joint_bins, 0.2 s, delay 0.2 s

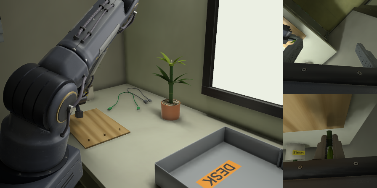R joints 3 54 18 118 3 -20 -54, 477 17 721, 46 54 -70, -76 65 0, 10. L joints -16 -1 3 101 -19 88 21, 344 207 1030, 0 0 -100, 0 100 0, 110. Torso joints 398. Base. Camera -330 -507 1110, 91 23 -34, 23 -97 -2

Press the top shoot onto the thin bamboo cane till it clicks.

139 100 130 132 129 147 133 0 128 128 128 128 128 128 128 255 128 128 128 128
